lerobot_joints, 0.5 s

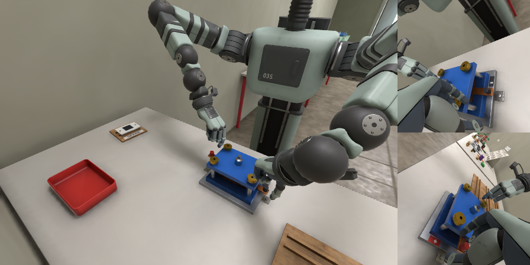R joints 124 46 44 128 23 -2 -83, 397 -99 881, 0 0 -100, 34 94 0, 20, tips 13 16 104, 12 63 105, 5 36 62, -8 34 55. L joints 117 11 23 75 -10 -68 -118, 492 101 880, -1 1 -100, 68 73 0, 19, tips 13 -16 105, 13 -60 105, 5 -36 62, -9 -34 55. Torso joints 683. Base. Camera 853 128 1239, -71 -45 -54, -55 84 2
{"right_j1.pos": 124.2, "right_j2.pos": 45.6, "right_j3.pos": 43.8, "right_j4.pos": 128.2, "right_j5.pos": 23.0, "right_j6.pos": -2.1, "right_j7.pos": -82.6, "right_grip.pos": 25, "right_thumb_x.pos": 12.9, "right_thumb_y.pos": 16.3, "right_thumb_z.pos": 104.4, "right_index_x.pos": 11.8, "right_index_y.pos": 62.5, "right_index_z.pos": 104.8, "right_middle_x.pos": 5.4, "right_middle_y.pos": 36.3, "right_middle_z.pos": 62.1, "right_ring_x.pos": -8.1, "right_ring_y.pos": 33.8, "right_ring_z.pos": 55.1, "left_j1.pos": 117.0, "left_j2.pos": 11.1, "left_j3.pos": 22.7, "left_j4.pos": 75.1, "left_j5.pos": -9.7, "left_j6.pos": -68.1, "left_j7.pos": -118.0, "left_grip.pos": 24, "left_thumb_x.pos": 12.7, "left_thumb_y.pos": -16.3, "left_thumb_z.pos": 104.7, "left_index_x.pos": 13.3, "left_index_y.pos": -59.7, "left_index_z.pos": 104.6, "left_middle_x.pos": 5.5, "left_middle_y.pos": -36.3, "left_middle_z.pos": 62.2, "left_ring_x.pos": -8.6, "left_ring_y.pos": -33.8, "left_ring_z.pos": 55.0, "t1.pos": 682.6, "forward.pos": 0.0, "left.pos": 0.0, "turn_left.pos": 0.0}

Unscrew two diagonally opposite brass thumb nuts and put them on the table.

{"right_j1.pos": 122.8, "right_j2.pos": 40.6, "right_j3.pos": 46.3, "right_j4.pos": 130.3, "right_j5.pos": 22.5, "right_j6.pos": 2.5, "right_j7.pos": -77.3, "right_grip.pos": 25, "right_thumb_x.pos": 12.8, "right_thumb_y.pos": 16.5, "right_thumb_z.pos": 104.4, "right_index_x.pos": 12.0, "right_index_y.pos": 62.6, "right_index_z.pos": 105.0, "right_middle_x.pos": 5.4, "right_middle_y.pos": 36.5, "right_middle_z.pos": 62.4, "right_ring_x.pos": -8.1, "right_ring_y.pos": 33.8, "right_ring_z.pos": 55.2, "left_j1.pos": 115.6, "left_j2.pos": 8.1, "left_j3.pos": 25.7, "left_j4.pos": 73.3, "left_j5.pos": -9.2, "left_j6.pos": -67.3, "left_j7.pos": -115.1, "left_grip.pos": 25, "left_thumb_x.pos": 12.6, "left_thumb_y.pos": -16.0, "left_thumb_z.pos": 104.6, "left_index_x.pos": 12.7, "left_index_y.pos": -61.5, "left_index_z.pos": 105.6, "left_middle_x.pos": 5.5, "left_middle_y.pos": -36.3, "left_middle_z.pos": 62.4, "left_ring_x.pos": -8.6, "left_ring_y.pos": -33.5, "left_ring_z.pos": 54.5, "t1.pos": 682.5, "forward.pos": -0.2, "left.pos": 0.1, "turn_left.pos": 0.0}
